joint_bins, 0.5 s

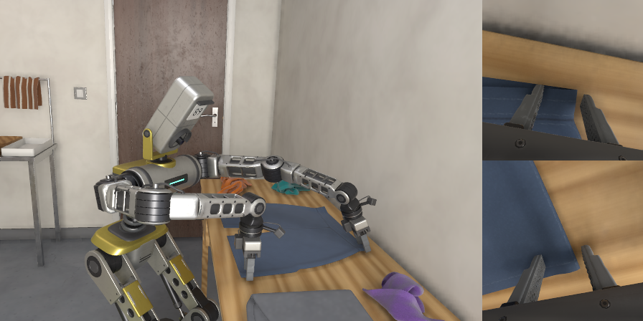R joints 103 23 -104 94 -78 80 -150, 451 -66 787, 0 0 -100, 61 -80 0, 50. L joints 97 17 -121 30 99 -66 53, 694 320 790, 33 27 -91, 62 -78 0, 50. Torso joints 226. Base. Camera 914 -916 1363, -50 83 -24, 85 52 5

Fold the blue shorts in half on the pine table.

126 127 127 127 126 126 128 116 122 124 130 115 129 129 121 116 128 128 128 128
